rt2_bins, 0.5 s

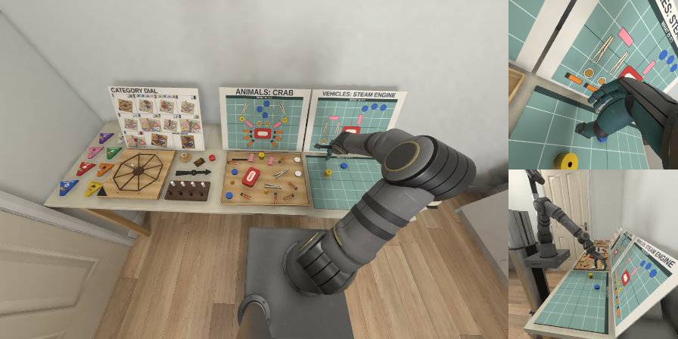R 523 -164 82, 0 0 -100, 91 -41 0, 39, tips 12 13 105, 18 65 106, 3 65 105. Base. Camera 10 161 701, 56 2 -83, 4 -100 0

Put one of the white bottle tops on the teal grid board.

0 136 204 125 128 128 193 131 128 128 128 128 128 128 128 128 128 128 128 128
